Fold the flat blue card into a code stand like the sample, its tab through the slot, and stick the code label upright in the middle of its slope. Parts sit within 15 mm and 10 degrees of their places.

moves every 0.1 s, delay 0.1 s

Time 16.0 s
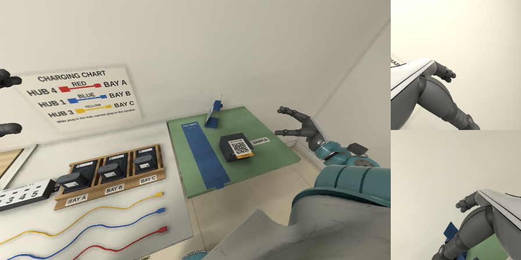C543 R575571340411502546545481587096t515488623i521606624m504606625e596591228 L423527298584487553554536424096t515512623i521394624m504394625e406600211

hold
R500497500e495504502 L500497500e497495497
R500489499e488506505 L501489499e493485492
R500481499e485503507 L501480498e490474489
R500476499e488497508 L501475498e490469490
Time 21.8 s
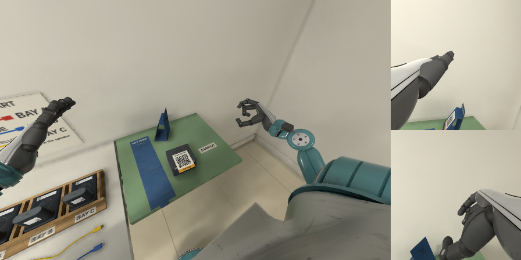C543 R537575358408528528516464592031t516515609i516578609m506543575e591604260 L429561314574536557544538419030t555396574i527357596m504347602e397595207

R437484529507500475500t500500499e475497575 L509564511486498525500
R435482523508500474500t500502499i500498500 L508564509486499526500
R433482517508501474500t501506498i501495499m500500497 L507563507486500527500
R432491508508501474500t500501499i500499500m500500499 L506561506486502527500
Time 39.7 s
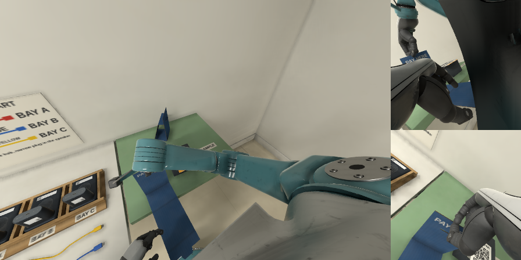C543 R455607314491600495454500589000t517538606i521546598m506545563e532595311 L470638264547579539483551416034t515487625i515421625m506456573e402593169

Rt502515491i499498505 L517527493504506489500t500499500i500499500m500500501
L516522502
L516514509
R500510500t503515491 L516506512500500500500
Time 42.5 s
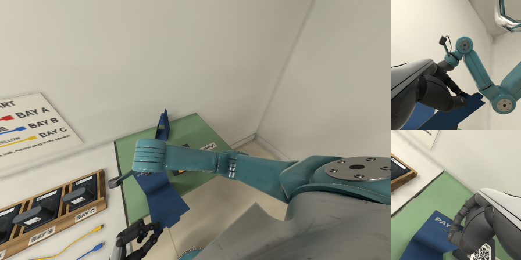C543 R455607314491600495454500589000t517540608i522543598m506545563e532595311 L472608270583502555537573442000t515463625i516445626m506456574e418603168

Lt500494498i501507498
Lt502484494i503516494m500500497
Ri500496503 Lt503475489i505524488
L500500501500500499500t503472486i505528485m500500497
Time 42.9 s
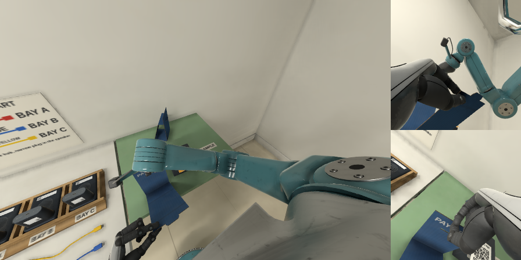C543 R455607313491600495454500589000t517540608i522543598m506545563e532595311 L472608270583500555538573443000t515460624i517448626m506456573e419604169

Lt503472486m500500497
Li505526486m500500497
Lt504472487m500500497
Lm500500497
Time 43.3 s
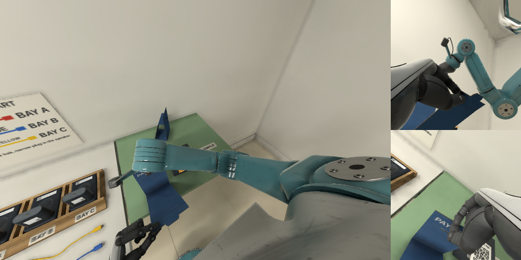C543 R455607314491600495454500589000t517540608i522543598m506545563e532595311 L472608270583500556538573443000t515459624i517449625m506456569e420604169

hold
Lm500500497
hold
Lm500500497
hold
hold
Lm500499498
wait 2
R501510499 L498498503494500497500
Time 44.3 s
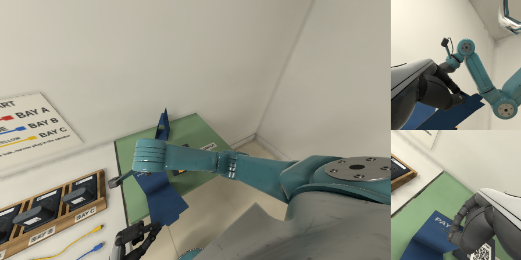C543 R455607314491600495454500589000t517540608i522543598m506545563e532595311 L472608270583500556538573443000t515459624i517449625m506455563e420604169

L496496505488500493500
R501510499 L495495507485500490500
L495495508485500490500
L495496508485500490500
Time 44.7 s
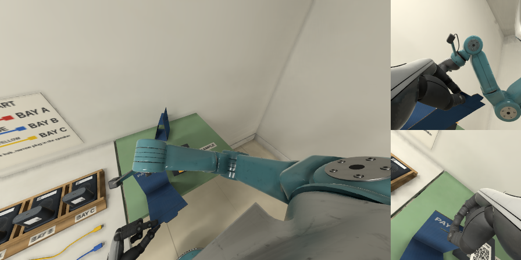C543 R455607313491600495454500589000t517540608i522543598m506545563e532595311 L471606272583500555544561434000t515459624i517449625m506455562e419603167

L495497508484500490500
L495498508484500489500
L495498508484500489500
L495498508484500490500
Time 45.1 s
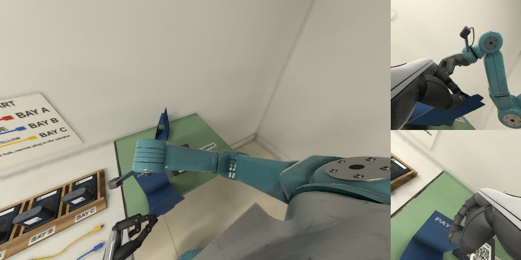C543 R455607313491600495454500589000t517540608i522543598m506545563e532595311 L469604275583500555551537422000t515459624i517449625m506455562e418601165

L495498507484500490500
L495499507485500490500
L495500508485499490500t506472486
L495501507484499490500
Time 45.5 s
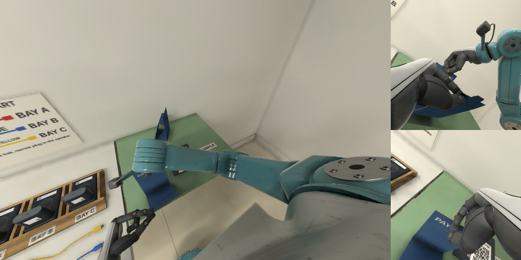C543 R455607313491600495454500589000t517540608i522543598m506545563e532595311 L467603277584500555555510417000t514459624i517449625m506455562e418601164

L495501507484500489500
L495502507485500489500
L495502508485500490500
L495502507484500490500
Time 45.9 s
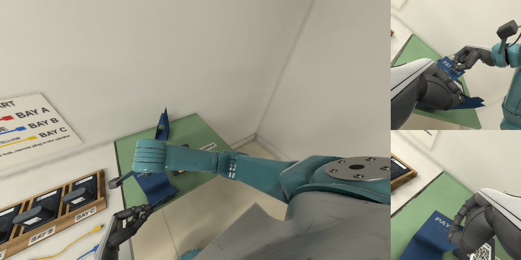C543 R455607313491600495454500589000t517540608i522543598m506545563e532595311 L465604280583500555554483418000t514459624i517449625m506455562e420602164

L495502508484500490500e500504509
L495503508484500490500
L494503509484500490500t509472486
L494504509484500490500
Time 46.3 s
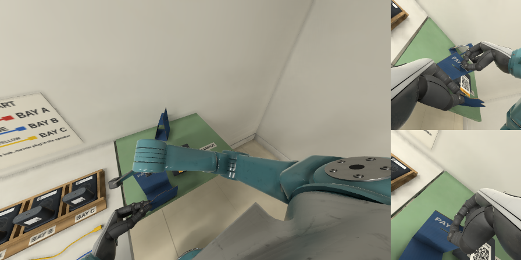C543 R455607313491600495454500589000t517540608i522543598m506545563e532595311 L463605283583500555550457425000t513458624i517449625m506455562e421604168

L494504509485500490500
L494504509484500490500
L494504510484500489500
L493505510484500489500
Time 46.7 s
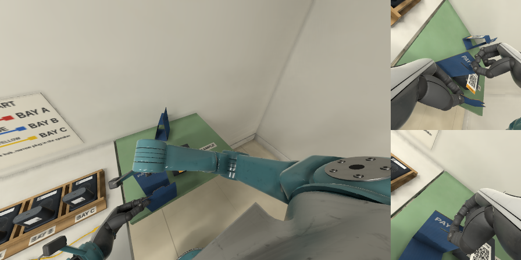C543 R455607313491600495454500589000t517540608i522543598m506545563e532595311 L461606287583500555542434437000t513458624i517449625m506455562e419606174

L493505510484500490500
L493506511484500490500
L493506512485500490500t511472486
L493507511484501490500
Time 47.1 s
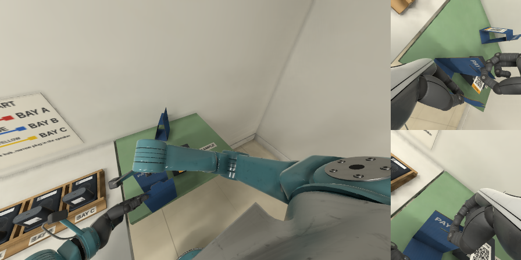C543 R455607313491600495454500589000t517540608i522543598m506545563e532595311 L458608291583500556530416455000t513458624i517450625m506455562e417607183

L493508511484501490500
L493508510484500490500t510471486i504524487
Ri500496503 L494508509484500490500
L495507508484500490500
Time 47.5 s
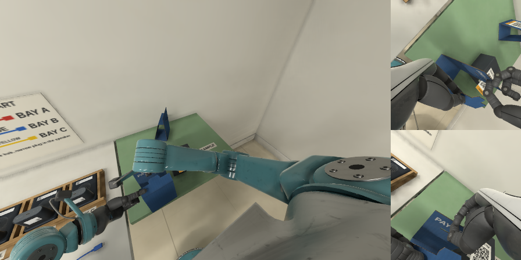C543 R455607313491600495454500589000t517540608i522543598m506545563e532595311 L456610295583499555516405475000t515459624i517450625m506455562e414607192

L495506507484500490500
L496505507484500490500
L496504507484500490500
L496504507485500490500
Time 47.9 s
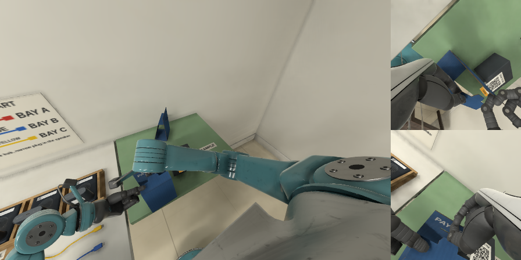C543 R455607313491600495454500589000t517540608i522543598m506545563e532595311 L454612298583500555501400498000t516460624i517450625m506455562e412606200

L496503507487500491500
L497502505492500495500
hold
hold
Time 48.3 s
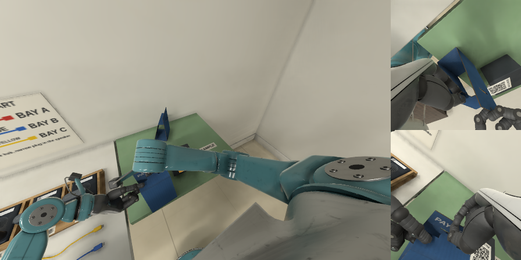C543 R455607313491600495454500589000t517540608i522543598m506545563e532595311 L452613300583500555489402516000t516459624i517450625m506455562e411605207

L500500501500500500500
hold
L499501502498500499500
L498502504496500497500
L497502505496500497500
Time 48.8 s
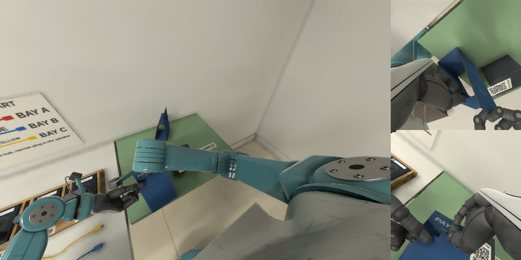C543 R455607313491600495454500589000t517540608i522543598m506545563e532595311 L452613300583500555489402517000t516459624i517450625m506455562e411605207

L497502504
L498502503498500499500
L499502502496500497500
L500502501494500496500
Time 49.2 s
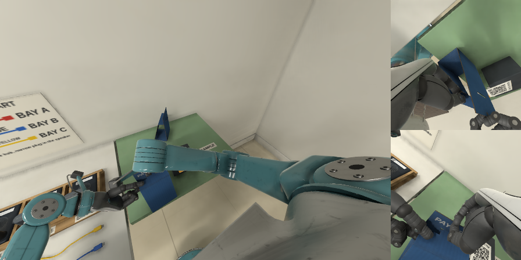C543 R455607313491600495454500589000t517540608i522543598m506545563e532595311 L451614302583500555486403521000t516459624i517450625m506455562e411605209

L500502501493500495500
L499502501496500498500
L499500501502500502500
L499500502506500504500
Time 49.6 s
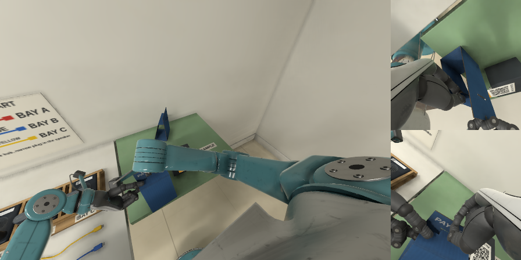C543 R455607313491600495454500589000t517540608i522543598m506545563e532595311 L451614302583500555481406528000t515459624i517450625m506455562e411604211

L499501503506500504500
L498501503504500503500
L499501502502500501500
hold
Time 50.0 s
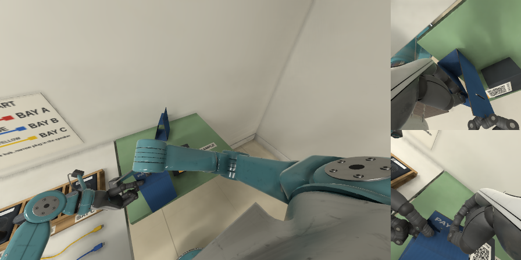C543 R455607313491600495454500589000t517540608i522543598m506545563e532595311 L451614302583500555486403521000t515459624i517450625m506455562e411604210

hold
L499501502501500501500
L498501503502500502500
L498501503503500502500t509471486i504524488
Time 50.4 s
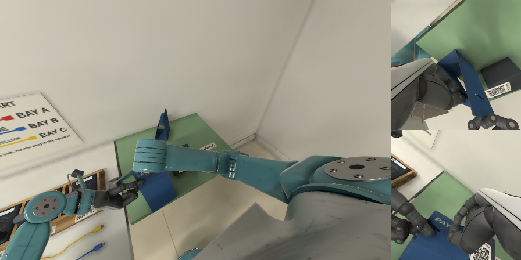C543 R455607313491600495454500589000t517540608i522543598m506545563e532595311 L450614303583500555487403520000t516459624i517450625m506455562e411604210

L498501503503500501500
L498501503502500501500
L498502504502500502500
hold
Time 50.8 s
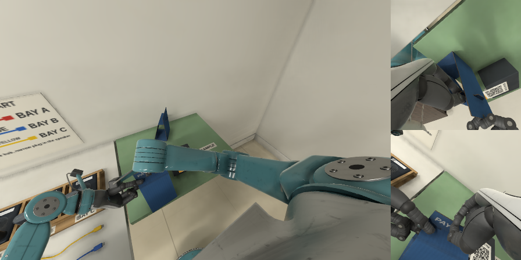C543 R455607313491600495454500589000t517540608i522543598m506545563e532595311 L450615304583500555489402516000t516459624i517449625m506455562e411604210

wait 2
R500508500t503517489i500498504
R500507500t502506495i498508508m500501503
R500506500t501493497i496519509m500497507
R500505500t501488499i496523510m500499506
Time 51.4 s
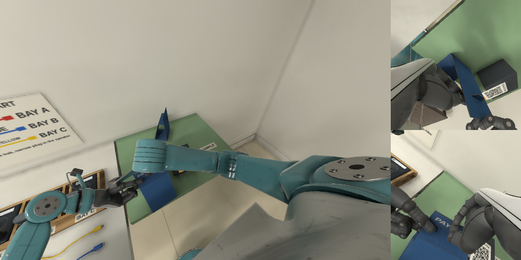C543 R455607313492600495454500589000t517539609i522543598m506545563e532595311 L449615304583500555490402515000t516459624i517449625m506455562e411604210

R500503501i495524509
R501503501t500492501i496521508m500500502
R502498501498501500500t500497499i497517506m500500502
R500489501497500503500i499507503m500500505
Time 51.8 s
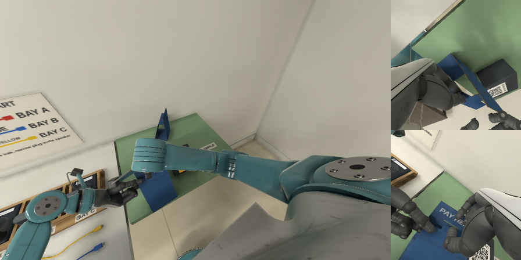C543 R455607313492600495454501589013t518528607i517567607m506544570e532595311 L450615304583500555490402515000t516459624i517449625m506455562e411604210

R500482501496500506500i500498500m500500504
R501480501496500507500i501493499e502497505
R501483501496500507500i501493498e503497504 L500500500
R501488501496500506500
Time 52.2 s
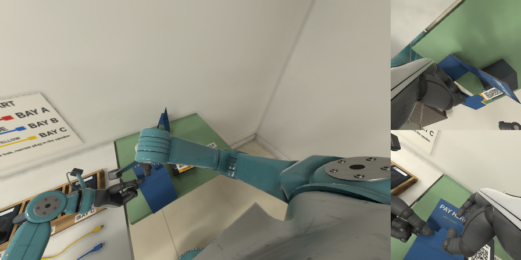C543 R455600313485598490454502589015t518527606i517571609m506543574e532594312 L450615304583500555490402515000t516459624i517449625m506455562e411604210

R500494500
R500499500499500501500i500499500
hold
Lt510471485i505525487
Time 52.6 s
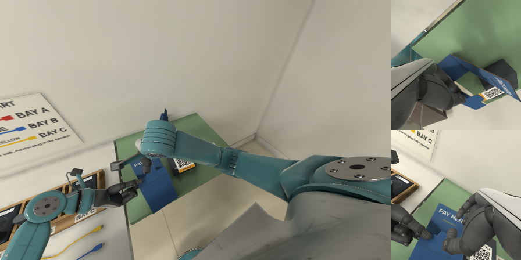C543 R455597313480597487454503589013t518527606i517567608m506543574e533594312 L450615304583500555490402515000t516459624i517449625m506455562e411604210

hold
R500500500
hold
R500500499
hold
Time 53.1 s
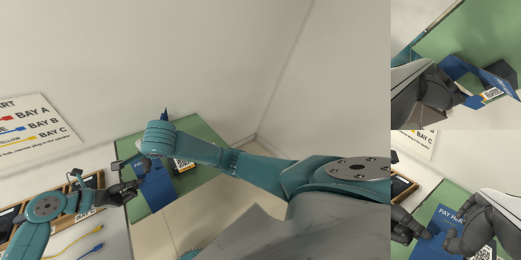C543 R455597313480597487454503589013t518527606i517567608m506543574e533594312 L450615304583500555490402515000t516459624i517449625m506455562e411604210

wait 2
Rt500499501i500501502
Rt500494509i498508511
Rt502483517i497523517
Rt499468516i498531513
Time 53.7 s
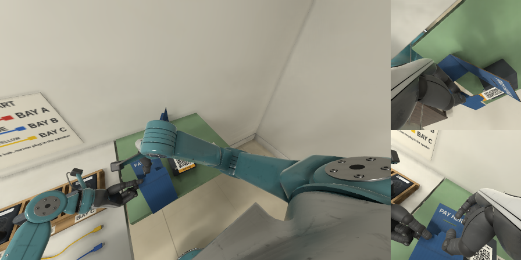C543 R455597313480597487454503589019t518524611i516572615m506543574e533594312 L450615304583500555490402515000t516459624i517449625m506455562e411604210

Rt498468509i500526506
Rt498478501
Rt498491499i501508499
Rt499496499 Lt510472485i506524487
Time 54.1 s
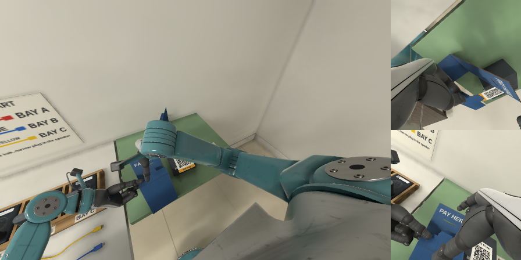C543 R455597313480597487454503589067t517491624i515602625m506543574e533594312 L450615304583500555490402515000t516459624i517449625m506455562e411604210

Lt509472485
R499501502t500505501i500497501 Lt509473485i506523487
R493503511500496500500t500504501i500495501 Lt509472486i505523488
R488507520500493499500t500505501i500494501 Lt509473486i505522488
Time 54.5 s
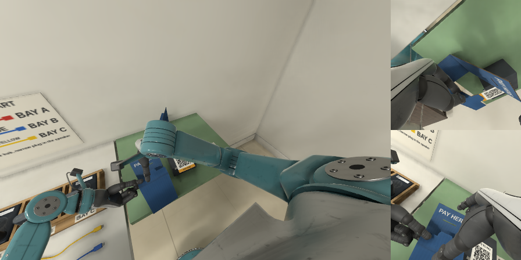C543 R455598313480597486454503589067t516491624i515603625m506543574e533594312 L450615304583500555490402515000t516459624i517449625m506455562e411604210

R487512522500492499500t500506500i500496500 Lt509472486i505524488
R488517519500494499500i500500499
R493520512500497500500t499505500
R497520505t499505500
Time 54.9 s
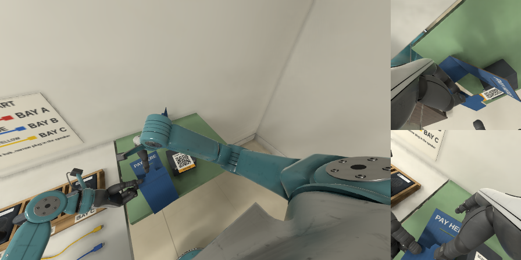C543 R450603322483597484445504584056t516498624i515593627m506543574e534593314 L450615304583500555490402515000t516459624i517449625m506455562e411604210

R500514500t500505500i500504498
R501506498t500505500i500505498
R501502498t500505500i500509498
R501500498t500505500
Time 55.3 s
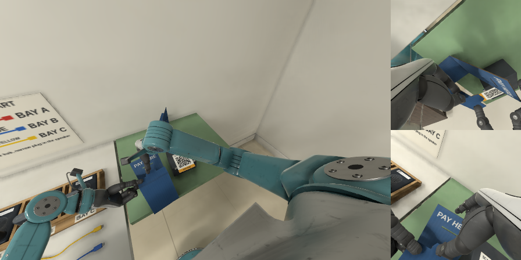C543 R450608322483597484445504583050t515503624i516593627m506543574e536595313 L450615304583500555490402515000t516459624i517449625m506455562e411604210

R501500498t500505500
R502499497t500504500
Rt500504500
R501499498t500504500
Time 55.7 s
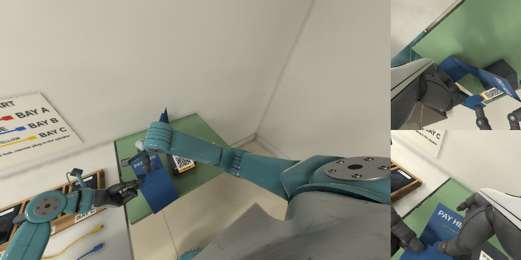C543 R450608321483597484445503583049t515508624i515601625m506543574e537595312 L450615304583500555490402515000t516459624i517449625m506455562e411604210

R501499498t500504500
R502499497t500504500
R502499498
R502499498t500503500
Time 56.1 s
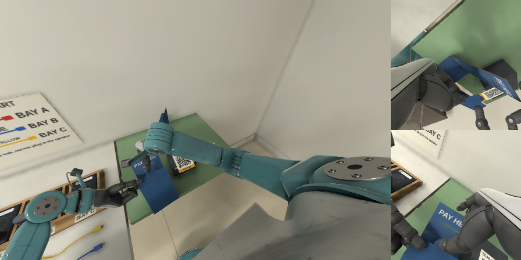C543 R451607320483597485445503583045t515513624i515601625m506543574e537595312 L450615304583500555490402515000t516459624i517449625m506455562e411604210

R501499498
R501499498t500502500
R501499498t500502500
R501499498
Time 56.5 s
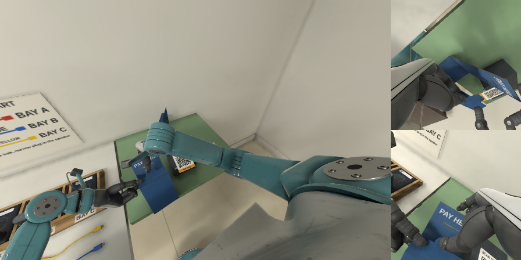C543 R452607319483597485445504583042t515515624i515601625m506543574e537595312 L450615304583500555490402515000t516459624i517449625m506455562e411604210

R502500498
R502500498t500501500
Rt500500499i500498501
Rt501509499i500488503m500500498
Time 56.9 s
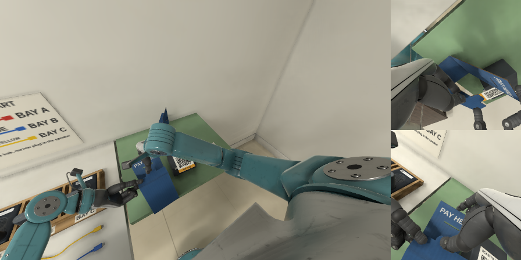C543 R452607318483597484445503583041t515516624i515601625m506543574e538596312 L450615304583500555490402515000t516459624i517449625m506455562e411604210

Rt500501500i500497500m500501500 Lt508472487i505525487
Rt500501500i500499499m500500501
Rt499500500m500500501
Rt499500500
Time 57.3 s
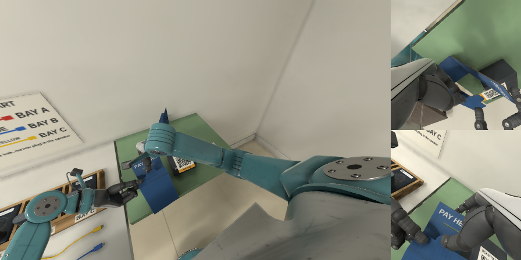C543 R452607318483597484445504583035t516519624i516593627m506544574e538596312 L450615304583500555490402515000t516459624i517449625m506455562e411604210

Ri500504498
Rt500501500
hold
Ri500509498
Rt500501501
Rt500501500
Rt500502500
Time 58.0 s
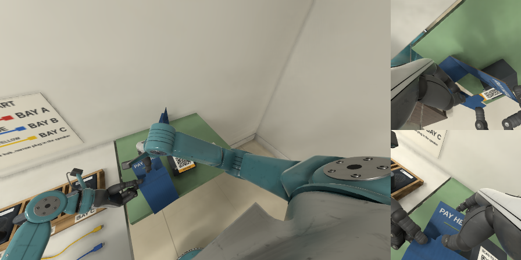C543 R452607318483597484445504583036t515521624i516600626m506544574e538596312 L450615304583500555490402515000t516459624i517449625m506455562e411604210

Rt500502500
hold
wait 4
Rt501502499i500494501
Rt501513497i500483503m500500497
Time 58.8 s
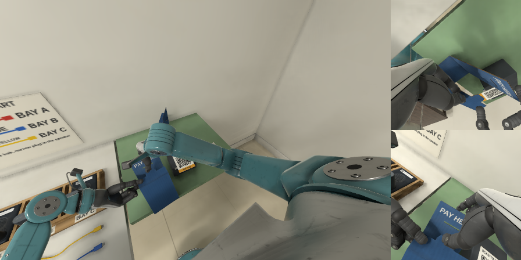C543 R452607318483597484445504583035t515523624i516601625m506544574e538596312 L450615304583500555490402515000t516459624i517449625m506455562e411604210

Rt500501500i499498500m500499500
Rm500500501
Rt500496501
Ri500507498
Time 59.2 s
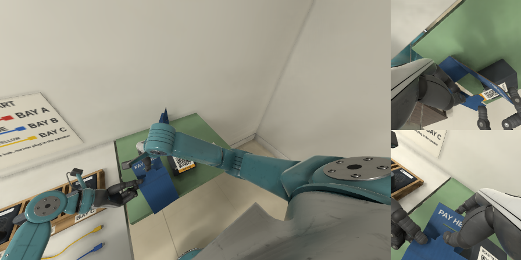C543 R452607318483597484445504583027t515526624i515591627m506543574e538596312 L450615304583500555490402515000t516459624i517449625m506455562e411604210

Rt500501500i500505498
Rt500502500
Ri500509498
hold
Rt500501500
hold
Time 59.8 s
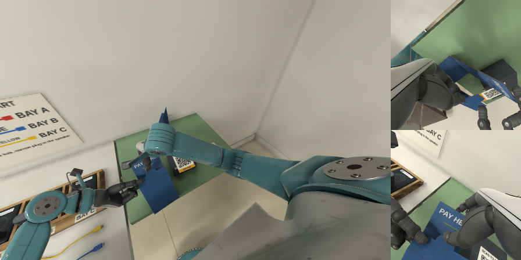C543 R452607318483597484445504583029t515527624i515598626m506544575e538596312 L450615304583500555490402515000t516459624i517449625m506455562e411604210

hold
hold
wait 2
Rt500504499i500492502m500500499
Rt501515495i500480503m500500497
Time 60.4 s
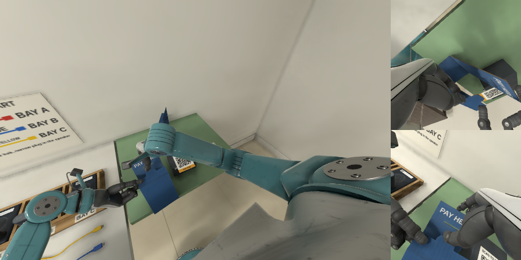C543 R452607318483597484445504583030t515528624i515601625m506544575e538596312 L450615304583500555490402515000t516459624i517449625m506455562e411604210

Rt500500501i500497500m500500499
Ri500505498m500500501
Rt499493503i500512497
Rt499499501
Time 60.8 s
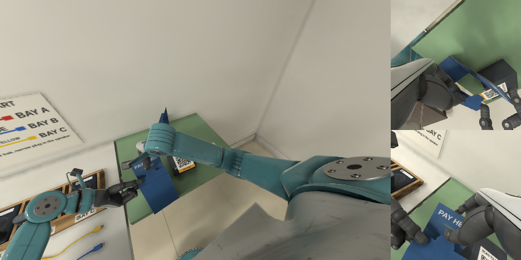C543 R452607318483597484445504583022t516530624i515591628m506544574e538596312 L450615304583500555490402515000t516459624i517449625m506455562e411604210

Rt500503500
Rt500504500i500505498
Rt500504500i500509498
Rt500504500
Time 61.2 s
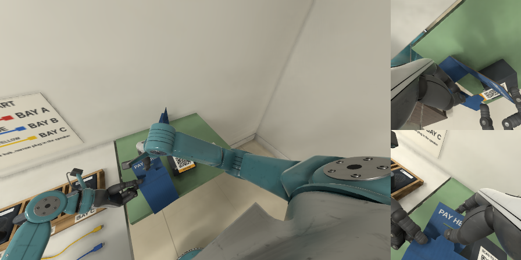C543 R452607318483597484445504583021t515532625i515593627m506544574e538596312 L450615304583500555490402515000t516459624i517449625m506455562e411604210

Rt500504500i500508498
Rt500504500
Rt500504500
Rt500504500
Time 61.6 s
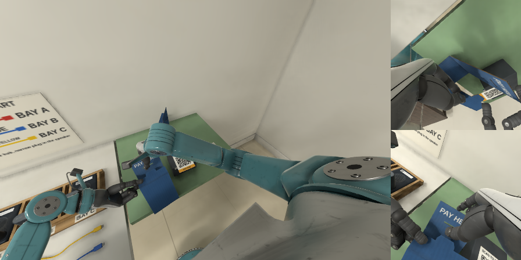C543 R452607318483597484445504583021t515537625i515602625m506544574e538596312 L450615304583500555490402515000t516459624i517449625m506455562e411604210

Rt500504500
Rt500504500
Rt500508498i500493502m500500499
Rt500502499i500499500m500500499
